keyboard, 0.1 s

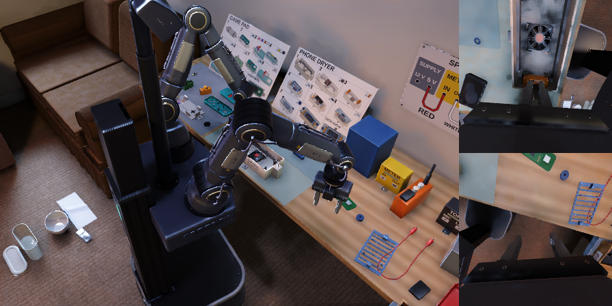R 312 1049 801, 0 100 0, 88 0 -47, 59. L 50 1157 1246, 0 100 0, -76 0 -65, 11. Base. Camera 2010, 0 71 70, 100 0 0

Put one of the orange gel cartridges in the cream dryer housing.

L> f2 x11
